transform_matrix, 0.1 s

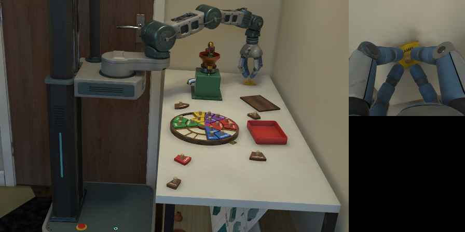R 686 327 57, 6 1 -100, -37 93 -2, 22, tips 0 -20 157, 21 0 158, 0 21 157, -21 0 158. Base. Camera 249 -1911 783, 3 92 -40, 100 -1 6
matrix: -0.929 -0.366 0.057 0.686 -0.366 0.931 0.006 0.327 -0.055 -0.015 -0.998 0.057; gripper: 0.022; thumb: 0.000 -0.020 0.157; index: 0.021 0.000 0.158; middle: 0.000 0.021 0.157; ring: -0.021 0.000 0.158
base: 0.000 0.000 0.000

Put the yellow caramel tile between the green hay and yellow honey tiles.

matrix: -0.928 -0.367 0.068 0.689 -0.368 0.930 0.008 0.339 -0.066 -0.018 -0.998 0.051
